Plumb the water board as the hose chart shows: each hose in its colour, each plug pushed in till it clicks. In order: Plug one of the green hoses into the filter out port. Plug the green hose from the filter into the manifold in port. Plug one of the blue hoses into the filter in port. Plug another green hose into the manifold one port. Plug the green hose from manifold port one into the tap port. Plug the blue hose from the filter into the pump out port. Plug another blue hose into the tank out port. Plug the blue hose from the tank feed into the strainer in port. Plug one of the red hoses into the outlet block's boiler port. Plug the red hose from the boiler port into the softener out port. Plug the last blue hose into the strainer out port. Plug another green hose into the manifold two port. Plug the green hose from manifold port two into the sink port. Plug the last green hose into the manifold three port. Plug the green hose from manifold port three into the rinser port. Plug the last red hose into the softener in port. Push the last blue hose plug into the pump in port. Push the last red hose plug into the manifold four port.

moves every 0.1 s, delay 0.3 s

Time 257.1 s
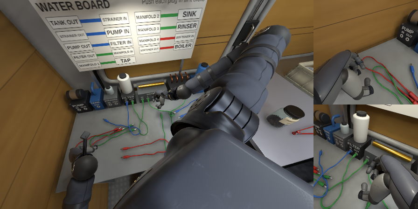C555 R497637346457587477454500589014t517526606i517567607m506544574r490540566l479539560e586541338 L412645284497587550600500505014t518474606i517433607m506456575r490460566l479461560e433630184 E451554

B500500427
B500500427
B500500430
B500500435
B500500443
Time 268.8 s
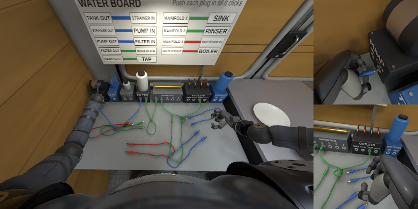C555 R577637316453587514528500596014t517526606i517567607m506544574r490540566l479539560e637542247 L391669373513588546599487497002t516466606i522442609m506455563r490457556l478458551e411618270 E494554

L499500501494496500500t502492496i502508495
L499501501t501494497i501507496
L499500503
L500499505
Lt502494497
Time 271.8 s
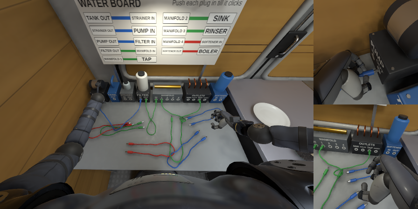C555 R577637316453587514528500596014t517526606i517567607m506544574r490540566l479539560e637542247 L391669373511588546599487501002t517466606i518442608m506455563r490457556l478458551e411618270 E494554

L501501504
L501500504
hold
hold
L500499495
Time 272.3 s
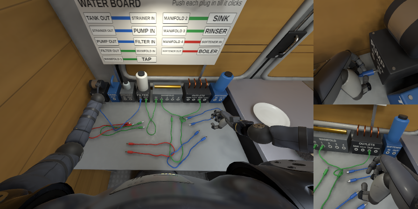C555 R577637316453587514528500596014t517526606i517567607m506544574r490540566l479539560e637542247 L391670373511588547599487501002t516466606i518442608m506455563r490457556l478458551e411618271 E494554

L500499488
L500502489t502488495i502512493
L500500495t502493497i502508495m500500499
R500500500 Lt501494498i501507496
hold
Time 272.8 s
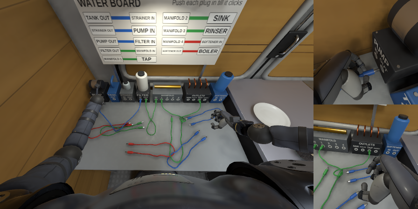C555 R577637316453587514528500596014t517526606i517567607m506544574r490540566l479539560e637542247 L391669370511588547599487501002t517466606i518443608m506455563r490457556l478458551e410619266 E494554

hold
L500499503499501500500t501493497
L500498505498502500500
L500498506
L500500505
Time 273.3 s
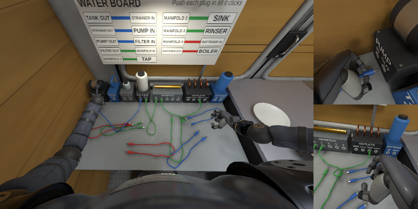C555 R577637316453587514528500596014t517526606i517567607m506544574r490540566l479539560e637542247 L391669370512588546599487500003t517467607i518443608m506455562r490457556l478458551e410619267 E494554

L500500506
L500500506
hold
Lt502492496i502508495m500500501
R500500500 L501500503t502491496i502510495
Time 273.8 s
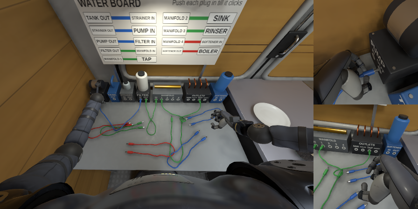C555 R577637316453587514528500596014t517526606i517567607m506544574r490540566l479539560e637542247 L391669373512589545599487500003t516467607i518443608m506455562r490457556l478458551e411617270 E494554

Lt502489495i502511494
Lt502488494i502512493
L501499502t503486493i503514492
L501499499
L501499496
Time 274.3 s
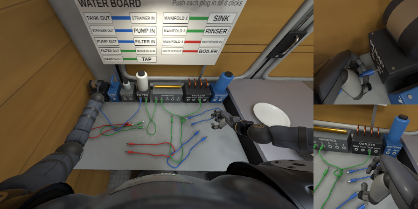C555 R577637316453587514528500596014t517526606i517567607m506544574r490540566l479539560e637542247 L391669373512589545599487500003t516466606i518443608m506455563r490457556l478458551e411617271 E494554

Lt502488495i502512493
L499499499t502492497i502508496m500500499
Lt501494497i501507496
L500500502
L500500504
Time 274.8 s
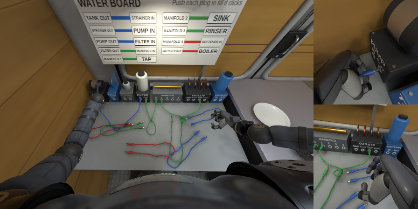C555 R577637316453587514528500596014t517526606i517567607m506544574r490540566l479539560e637542247 L391669372512589545599487499003t517466606i518443608m506455563r490457556l478458551e411618269 E494554

L500500505
L500500503
hold
hold
hold
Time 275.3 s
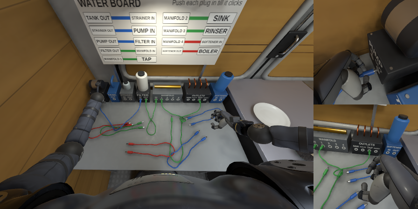C555 R577637316453587514528500596014t517526606i517567607m506544574r490540566l479539560e637542247 L391669374512589545599487499003t517466606i518442608m506455562r490457556l478458551e411617271 E494554

hold
hold
L500500502503498500500t501491496i502510494m500500501
L500499504505497500500t502489495i503512493
L501499507504498500500t502488494
L502499510t502490495
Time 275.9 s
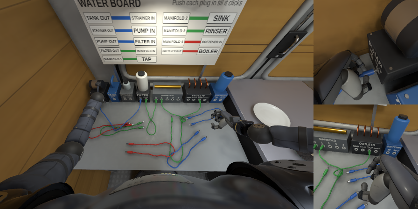C555 R577637316453587514528500596014t517526606i517567607m506544574r490540566l479539560e637542247 L391669374512588545599487499003t517466606i518442608m506455562r490457556l478458551e411617271 E494554

Lt501496498i493505497
L504499503t502501500i491499500
L504502494500503500500t503503501i494498500
L501503485500504500500t501503500i498498499e489506482
L499501487
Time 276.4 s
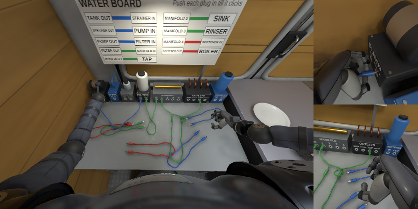C555 R577637316453587514528500596014t517526606i517567607m506544574r490540566l479539560e637542247 L391668376510586550599487502002t514466606i525442609m506455563r490457556l478458551e413617272 E494554

R499499499 L498500494
Lt501499500i500498500m500501504r500501502l500501501
Lt501496500i500504500m500501511r500503510l501503509
Lt501495500i500505500l501502509
Lt501496500i501505500
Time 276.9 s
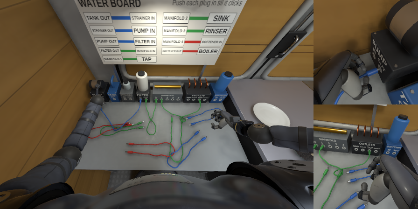C555 R577637316453587514528500596014t517526606i517567607m506544574r490540566l479539560e637542247 L392669372512586550599487498007t516469606i518440608m506455563r490457556l478458551e410619267 E494554

Lt500501499i500501499
Lt501492495i501509494m500500499r500500499l500500499
L500500501t502483490i503516489m500500497r500500497l500500497
Lt503477486i505521485
Lm500500497r500500497l501500497
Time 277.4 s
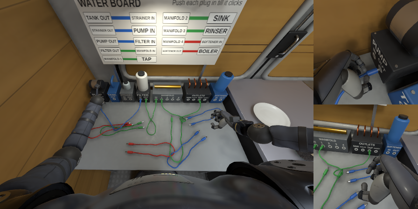C555 R577637316453587514528500596014t517526606i517567607m506544574r490540566l479539560e637542247 L392669372512586550599487498002t517467607i519442609m506456574r490460566l479461560e410619267 E494554

L500499502t504476484i505522483m500500497r500500497
L501499506t504478485i505521485m500500497l501499498
L502499510t504477484i505521484m500500497r500500497l500500498
R501500500 L502498512i505522483m500500497l500500498
L503498516t504476484m500500497r500499497l500500498
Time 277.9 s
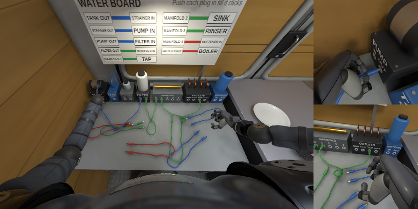C555 R577637316453587514528500596014t517526606i517567607m506544574r490540566l479539560e637542247 L392669372512586550599487498002t517466607i518443609m507456569r490460561l479461556e410619268 E494554

L503499515m500500497l500499498
L503500509
L502500501
L502501494t505477484m500499499r500499499l500499499
L501502493
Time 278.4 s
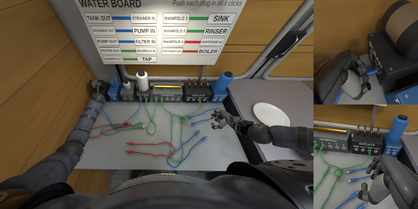C554 R577637316453587514528500596014t517526606i517567607m506544574r490540566l479539560e637542248 L392668376512586549599487499002t516466607i518442609m507456564r490459557l479460552e411618271 E494554

hold
R500499499 L500501495r499499499
hold
hold
Lt503478485i505521484r500499500
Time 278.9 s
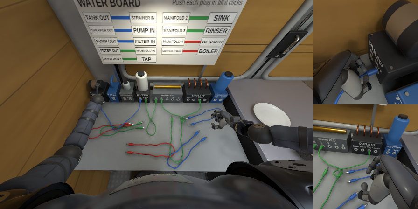C555 R577637316453587514528500596014t517526606i517567607m506544574r490540566l479539560e637541246 L392668373512586550599487498002t518466607i519442609m507455563r490458556l478459551e410619267 E494554

hold
Lt503479486i505521485
R500500499 Lt502486491i503513490m500501503r500501502l500500501
Lt501499498i501499497m500502507r500502507l501502506
Lt500508500i499490499m500501506r500502505l501502507
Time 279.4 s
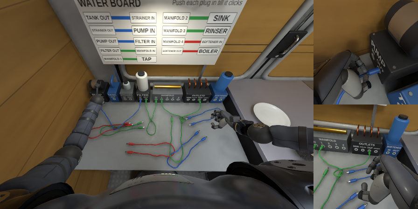C555 R577637316453587514528500596014t517526606i517567607m506544574r490540566l479539560e637542247 L391668373512586550599487498000t517463606i519445608m507455563r490457556l478459551e410619267 E494554

Lt499510501i498489500m500500506r500501503
Li498491501m500500506r500500502l500500503
Lt500503500r500500502
L500500500i500500501r500500502
Li500501500r500500502
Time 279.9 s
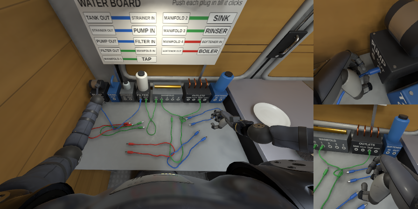C555 R577637316453587514528500596014t517526606i517567607m506544574r490540566l479539560e637542247 L392669372512586550599487498009t517470606i518435607m507457571r490460562l479461558e410619267 E494554

Lr500500502
L500497498
L499488492
L499479485500502500500
L507475476500506500500e481503473
